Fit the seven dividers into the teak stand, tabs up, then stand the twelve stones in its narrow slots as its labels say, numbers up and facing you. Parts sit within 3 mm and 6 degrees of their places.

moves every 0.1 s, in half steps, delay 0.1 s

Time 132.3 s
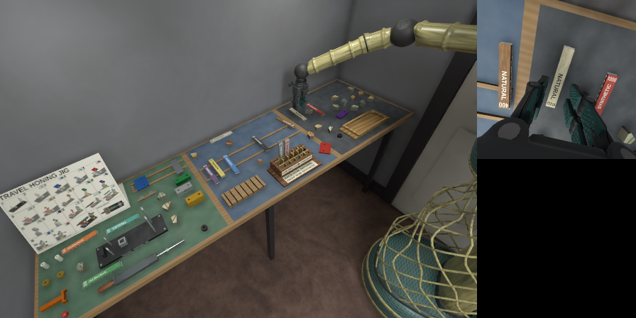C545 R574722577500600502588499547038e678615541

R514522476
R525538462
R530550455500502500500
R522550465
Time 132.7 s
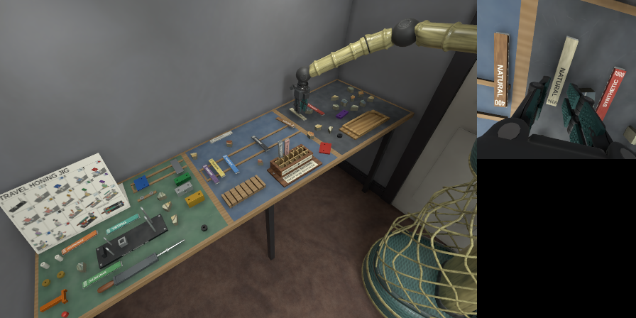C545 R577727572500600502588499547033e680615543

R509540481
R501522494
R500506498
hold
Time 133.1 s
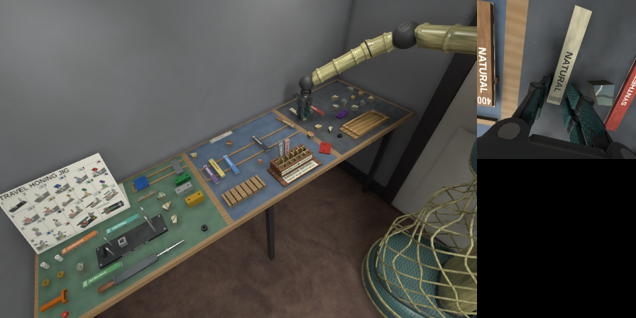C545 R580736567500600502589499546033e682619543

hold
hold
hold
R500498500500500500483
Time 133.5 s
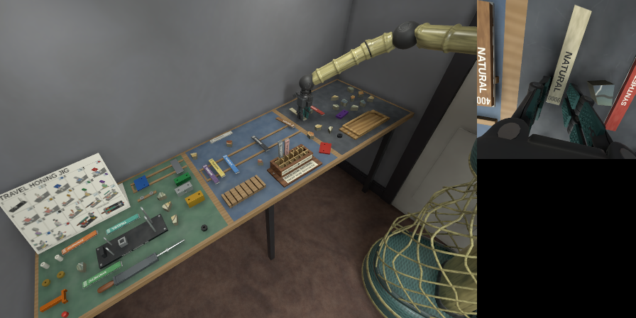C545 R580735567500600502589499546033e682619543

R500498500
hold
hold
R500490498
R500472498
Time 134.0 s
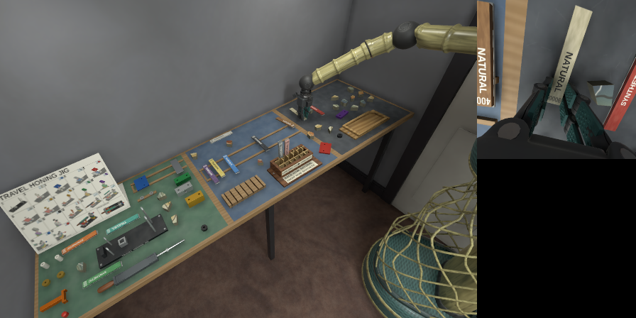C545 R580735567500600502589499546024e682619543

R499448496498494500490
R499424486494484497500
R497422471489470492500
R494442456484452487500
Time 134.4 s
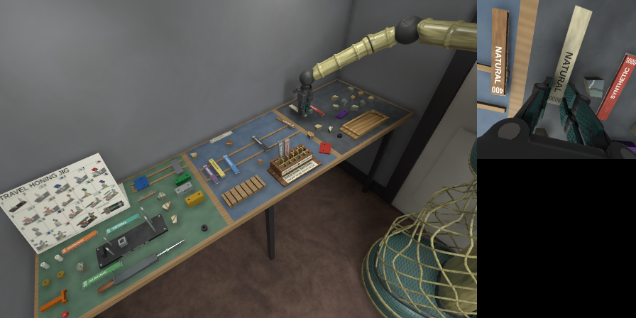C545 R580725566501600500586500551024e684612545

R493466446481442482500
R492474444482438478500
R494472444484438477500
R492468442486438475500
